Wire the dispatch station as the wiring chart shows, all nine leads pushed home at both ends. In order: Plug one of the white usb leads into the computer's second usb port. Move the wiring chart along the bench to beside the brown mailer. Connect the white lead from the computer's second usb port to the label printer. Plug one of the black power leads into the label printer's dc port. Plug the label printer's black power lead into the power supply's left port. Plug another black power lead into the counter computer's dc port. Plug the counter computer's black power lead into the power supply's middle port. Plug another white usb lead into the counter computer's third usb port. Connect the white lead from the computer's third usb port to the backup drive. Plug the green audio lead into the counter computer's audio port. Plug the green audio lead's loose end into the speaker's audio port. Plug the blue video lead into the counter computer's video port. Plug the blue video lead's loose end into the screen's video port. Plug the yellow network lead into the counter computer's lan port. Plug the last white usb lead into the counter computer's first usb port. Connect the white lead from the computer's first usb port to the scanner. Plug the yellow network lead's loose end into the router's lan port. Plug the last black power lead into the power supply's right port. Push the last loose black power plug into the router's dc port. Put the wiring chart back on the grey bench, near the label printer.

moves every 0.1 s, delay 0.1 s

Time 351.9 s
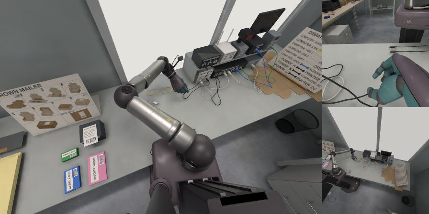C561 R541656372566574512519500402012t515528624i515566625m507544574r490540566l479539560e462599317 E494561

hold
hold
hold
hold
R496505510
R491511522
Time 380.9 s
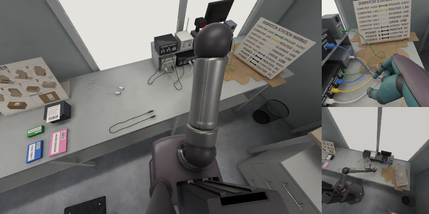C561 R593640423487574566598500519013t515527625i515566625m507543574r490540566l478539560e533548326 E494561

Re509497497
Re512497496
Re516496495
Re520496493
Re525495491
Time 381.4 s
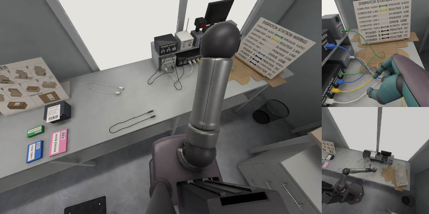C561 R593640423487574566598500519013t515527625i515566625m507543574r490540566l478539560e537547324 E494561

Re530496490
Re534496488
Re537498487
Re539500486
Ri500501500e540501486
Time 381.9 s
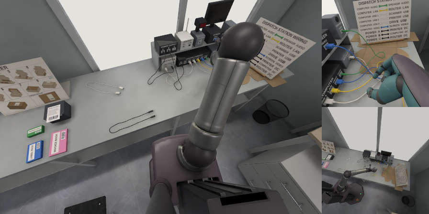C561 R593640423487575565598500519013t515527625i515566625m507543574r490540566l478539560e550545320 E494561

R488497486500508500500e522495484
R470496467500518500500e498487483
R449498454500528500500
R435503449500534500500
R428509450500538500500
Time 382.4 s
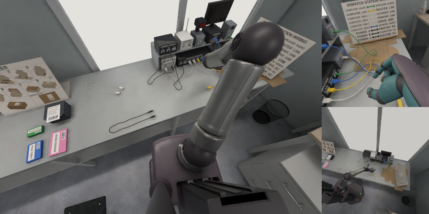C561 R583639413502574567600500496013t515527625i515567625m507543574r490540566l478539560e550541315 E494561

R425513451499539500500
R424515452499540499500
R423515453499540499500
R423515454500540499500
R423515455500540500500
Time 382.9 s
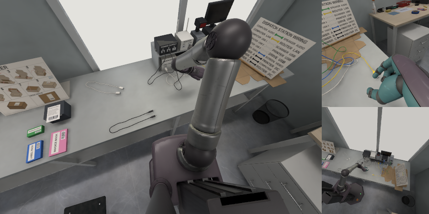C561 R553645393538574555582500443013t515527625i515567625m507543574r490540566l478539560e535545322 E494561

R423515455500541500500
R424515456500541500500
R424515456499541500500
R425515457499540499500
R426515458500540499500
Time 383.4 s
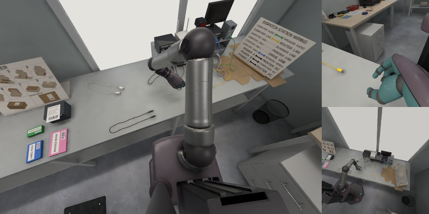C561 R528650377559574532547500412013t515527625i515567625m507543574r490540566l478539560e522556332 E494561

R429514459500539499500
R438513464500534500500
R449510470500529500500
R465507479500520500500
R480504488
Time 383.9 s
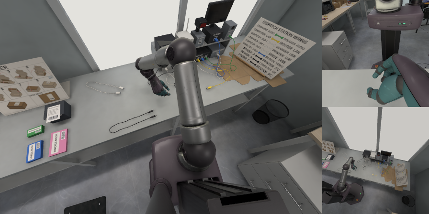C561 R506655363567574504507500400013t515527625i515567625m507543574r490540566l478539560e514565338 E494561

hold
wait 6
R502500499
hold
hold
hold
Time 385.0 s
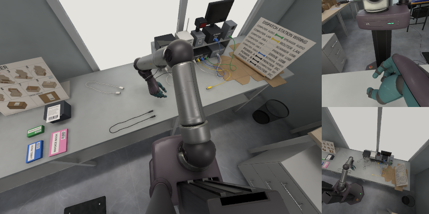C561 R504656362567574501502500400013t515527625i515567625m507543574r490540566l478539560e513566338 E494561

hold
R501500499 B501503500
B503510500
B507520500
B511530501
B514539501
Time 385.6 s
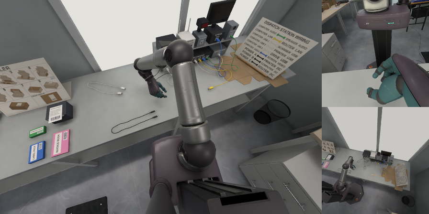C561 R503656362567574501502500400013t515527625i515567625m507543574r490540566l478539560e512566339 E494561

B516547501
B519553501
B521559501
B522563501
B523567502
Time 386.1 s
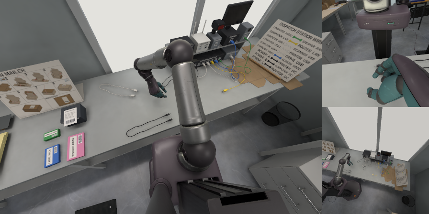C561 R504656362567574501502500400013t515527625i515567625m507543574r490540566l478539560e512566338 E494561

B524568502
B525569502
B524567501
B523565501
B521561501
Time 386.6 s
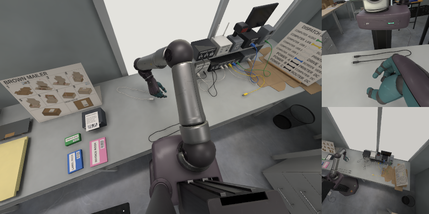C561 R504656362567574501502500400013t515527625i515567625m507543574r490540566l478539560e513566338 E494561

B520556501
B517549501
B515541501
B512533501
B509524501
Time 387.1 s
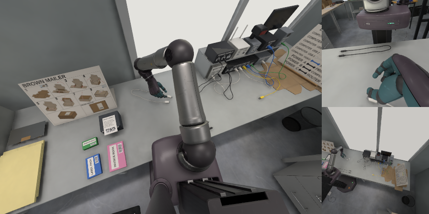C561 R504656362567574501502500400013t515527625i515567625m507543574r490540566l478539560e514566338 E494561

B505515500
hold
hold
hold
hold
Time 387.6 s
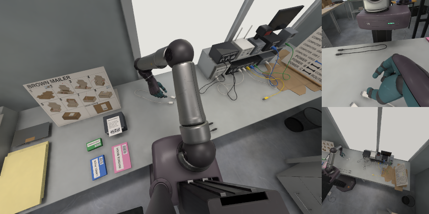C561 R504656362567574501502500400013t515527625i515567625m507543574r490540566l478539560e513566338 E494561

hold
R500511499
R500523500
R499537500500501501500
R499543500
